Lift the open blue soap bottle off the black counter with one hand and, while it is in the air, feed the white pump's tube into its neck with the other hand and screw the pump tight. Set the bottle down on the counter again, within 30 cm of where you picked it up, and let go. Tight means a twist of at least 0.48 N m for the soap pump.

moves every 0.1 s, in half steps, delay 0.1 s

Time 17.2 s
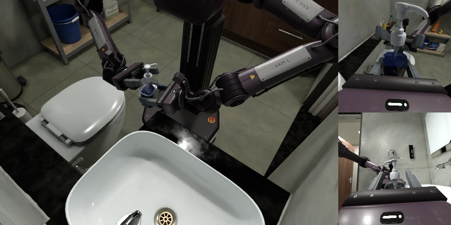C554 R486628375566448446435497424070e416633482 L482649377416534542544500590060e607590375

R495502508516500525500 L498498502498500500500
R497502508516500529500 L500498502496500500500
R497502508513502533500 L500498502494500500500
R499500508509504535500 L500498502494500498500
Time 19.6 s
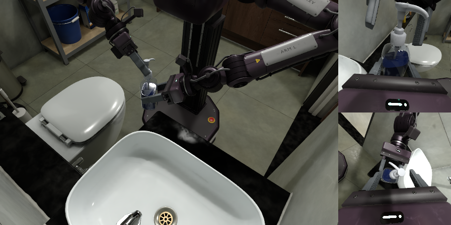C554 R485630379561563452510434426084e398573474 L482648373409542504519531593060e614587381

R500500504496488532500e522454470 L500496500492492503500
R500502504494490533500 L500496500492490503500
R500500504495490535500 L500496500494490502500
R500500506497490534500 L500496500494492502500
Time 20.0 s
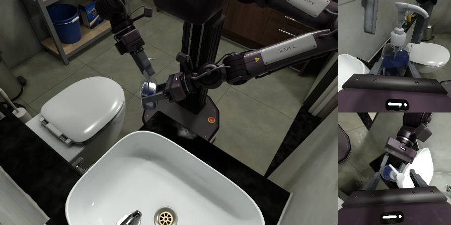C554 R485630380547575454533437430084e403563468 L482648373409540495511536592060e614587382

R500502504499490534500 L500498502494494502500
R500502504499490534500 L500496502496494502500
R498500504499492534500 L498496500496494502500
R498502504501492534468 L498496502496496502500
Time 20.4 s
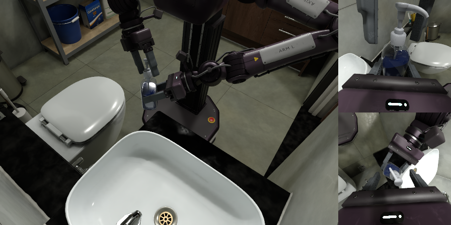C554 R486631380529585456554447435084e411553461 L482647372408539489506540592060e614587382

R498502502503492536500 L500496504496496502500
R498500502502494532500
R498500504502496524500 L500498502
R498500504501498514500
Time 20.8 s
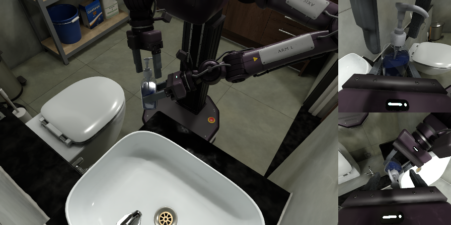C554 R485631380510590458569463437076e422544453 L482647372408537486503541591060e614588382

hold
hold
R500498504500500500500
hold
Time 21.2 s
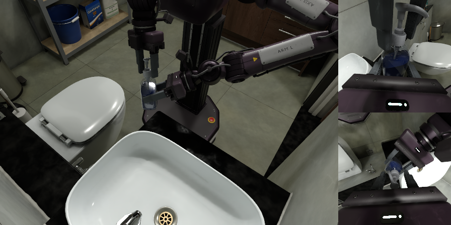C554 R485631380506591458570466437052e425543452 L482647372408538487504541591060e614588382

hold
hold
hold
R498500502
R498500500500500500460
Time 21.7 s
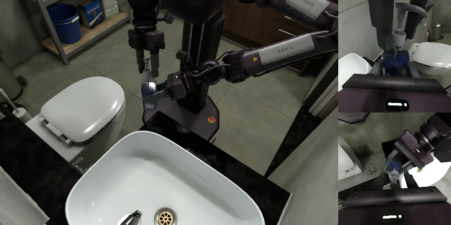C554 R485631380506591458570467437052e425542452 L482647372408537487504541591060e614588382

R498500502500500500460
R500498504500500500460
R500498502
R500498502500500500460
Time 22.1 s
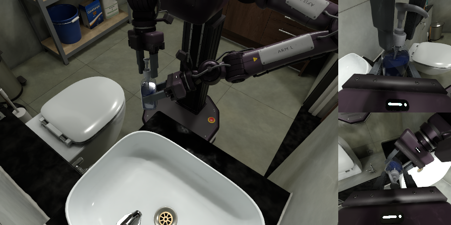C554 R485631380506591458570467437041e425543451 L482647372408537487504541591060e614588382

R498500504500500500466
R500498504
hold
R500498502500504498500
R500498502501526488500
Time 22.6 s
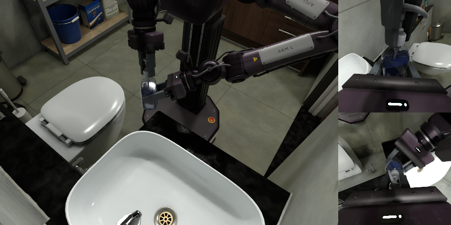C554 R485631380506591459570467437025e426543451 L482647372408537487504541591060e614588382

R500498502502550476500
R500498502503570466500e490520495
R500498502505586460500
R500498504505592460500
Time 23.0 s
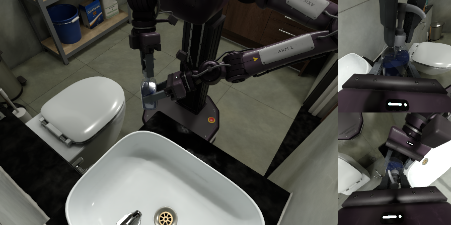C554 R485631379506591459538460417025e424545451 L482647372408538487504541591060e614588382

R500500504505592458500
R500500502505592458500
R498500502505592458500
R498500504505592458500
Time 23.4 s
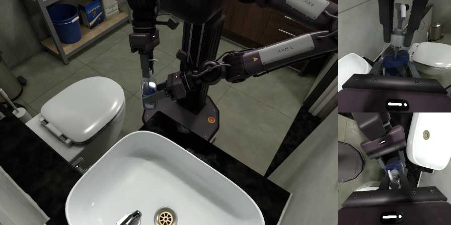C554 R485631379506591459463464415025e421552449 L482647372408537487504542591060e614588382

R500500504505592460500
R500500504505592460500e497522492
R500500504505592458500 L500498502500498500500
R500500504507592457500e502502498
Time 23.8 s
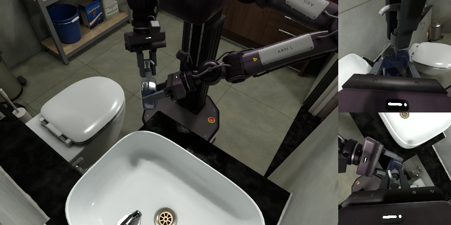C554 R485632379506591458408488462025e419558448 L482647372408537487504542591060e614588382

R500500504507592459500
R500498504507592459500e502504496
R502500504507592457500e502494500
R500500504507592457500
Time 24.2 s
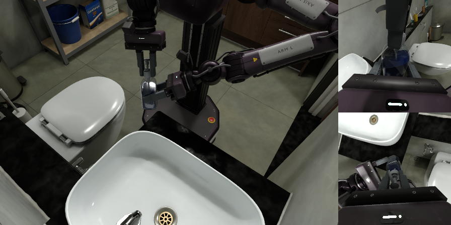C554 R485632379506591458407520531025e419560447 L482647372408537487503542591060e614588382

R502500506507592459500e504502496
R502500504507592459500e504494498
R502498504507592457500e502500498
R502500504507592457500e502498498
